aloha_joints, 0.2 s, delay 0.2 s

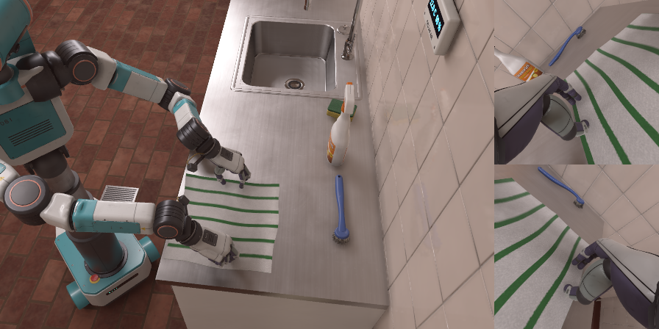R joints 78 -15 -88 37 71 -45 11, 624 242 24, 1 1 -100, 71 70 1, 42, tips 15 19 122, 23 76 123, 6 76 123, -9 31 78, -18 32 71. L joints 6 47 0 120 18 -96 59, 449 420 24, 1 1 -100, -71 -70 -2, 42, tips 15 -19 122, 23 -76 123, 6 -76 123, -9 -31 78, -18 -32 70. Torso joints 450. Camera 1073 -14 1052, -49 39 -78, 62 78 0
[0.101, 0.822, 0.007, 2.088, 0.310, -1.667, 1.025, 0.45, 0.015, -0.019, 0.122, 0.023, -0.076, 0.123, 0.006, -0.076, 0.123, -0.009, -0.031, 0.078, -0.018, -0.032, 0.070, 1.370, -0.264, -1.540, 0.649, 1.241, -0.791, 0.198, 0.45, 0.015, 0.019, 0.122, 0.023, 0.076, 0.123, 0.006, 0.076, 0.123, -0.009, 0.031, 0.078, -0.018, 0.032, 0.071, 0.450]

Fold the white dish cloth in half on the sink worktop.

[0.097, 0.811, -0.005, 2.076, 0.291, -1.655, 1.033, 0.45, 0.014, -0.019, 0.122, 0.023, -0.076, 0.123, 0.006, -0.076, 0.123, -0.009, -0.031, 0.077, -0.017, -0.032, 0.070, 1.352, -0.278, -1.535, 0.609, 1.242, -0.768, 0.170, 0.45, 0.015, 0.019, 0.122, 0.023, 0.076, 0.123, 0.006, 0.075, 0.123, -0.009, 0.032, 0.078, -0.017, 0.032, 0.071, 0.450]
